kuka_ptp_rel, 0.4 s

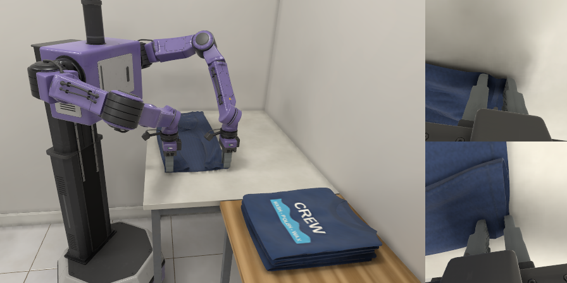R joints 87 14 65 112 -80 -80 91, 329 14 17, 0 0 -100, 53 -85 0, 23. L joints 109 16 34 87 -46 -52 95, 526 141 17, 0 0 -100, 53 -85 0, 23. Torso joints 770. Base. Camera 810 -912 638, -28 85 -44, 94 34 6

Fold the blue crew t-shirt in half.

R: PTP_REL {A1 0.02, A2 -0.81, A3 -0.04, A4 -0.26, A5 0.02, A6 0.05, A7 0.48}
R: GRIP(12.6)
L: PTP_REL {A1 0.67, A2 0.61, A3 -0.51, A4 1.29, A5 -0.56, A6 0.76, A7 0.12}
L: GRIP(12.3)
